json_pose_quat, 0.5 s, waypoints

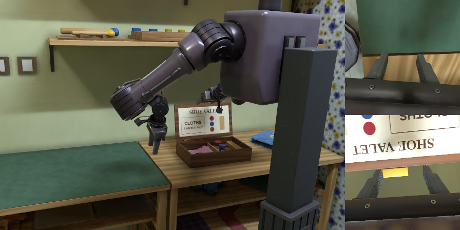R 594 -258 274, 83 -24 -50, 27 96 0, 71. L 474 144 143, 29 -6 -96, 93 -24 29, 50. Base. Camera -626 887 662, 77 -59 -27, -60 -80 4
{"right": {"position": [0.594, -0.258, 0.274], "rotation": [0.497, 0.121, 0.857, -0.068], "gripper": 0.071}, "left": {"position": [0.474, 0.144, 0.143], "rotation": [0.112, 0.780, 0.607, 0.097], "gripper": 0.050}, "base": [0.000, 0.000, 0.000]}

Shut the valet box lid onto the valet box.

{"right": {"position": [0.595, -0.279, 0.293], "rotation": [0.536, 0.119, 0.833, -0.075], "gripper": 0.080}, "left": {"rotation": [0.112, 0.780, 0.608, 0.097]}}
